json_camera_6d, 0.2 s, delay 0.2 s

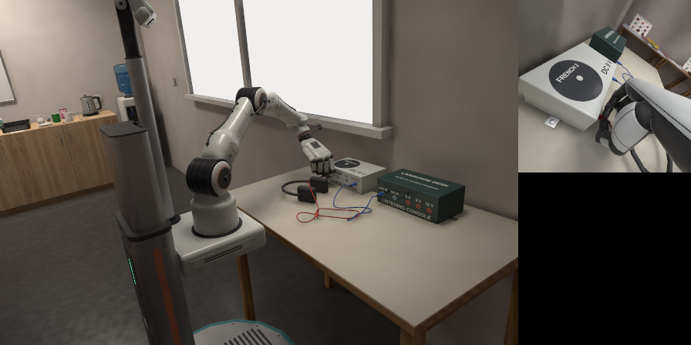R 304 24 1697, 17 91 37, 49 25 -84, 0, tips 26 54 153, 27 78 156, 9 64 89, -14 61 79, -31 60 72. Base. Camera 660, -10 -94 -34
{"arm": {"position": [0.304, 0.024, 1.697], "rotation": [0.858, -0.319, 0.404, 0.486, 0.247, -0.838], "gripper": 0.000, "thumb": [0.026, 0.054, 0.153], "index": [0.027, 0.078, 0.156], "middle": [0.009, 0.064, 0.089], "ring": [-0.014, 0.061, 0.079], "little": [-0.031, 0.060, 0.072]}, "base": [0.000, 0.000, 0.000]}

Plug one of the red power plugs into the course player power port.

{"arm": {"position": [0.311, 0.021, 1.703], "rotation": [0.880, -0.294, 0.373, 0.449, 0.261, -0.854], "gripper": 0.000, "thumb": [0.030, 0.076, 0.141], "index": [0.030, 0.057, 0.142], "middle": [0.009, 0.064, 0.089], "ring": [-0.014, 0.061, 0.079], "little": [-0.031, 0.060, 0.072]}, "base": [0.000, 0.000, 0.000]}
